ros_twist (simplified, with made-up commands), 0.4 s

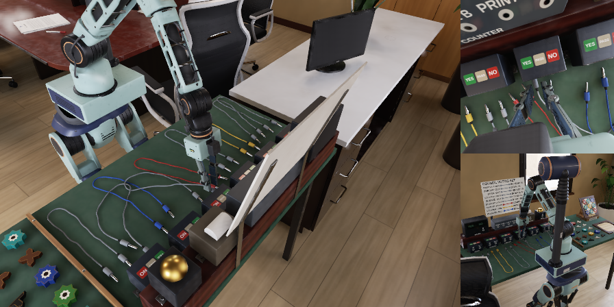R 558 4 69, 18 -1 -98, -2 -100 1, 22. Base. Camera 1016 -535 833, -43 60 -67, 79 61 3

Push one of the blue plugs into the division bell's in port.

twist: {linear: {x: -0.048, y: -0.179, z: 0.039}, angular: {x: 0.00, y: 0.00, z: -0.12}}
gripper: {position: 0.022}
cmd_vel: {linear: {x: 0.000, y: 0.000}, angular: {z: 0.000}}
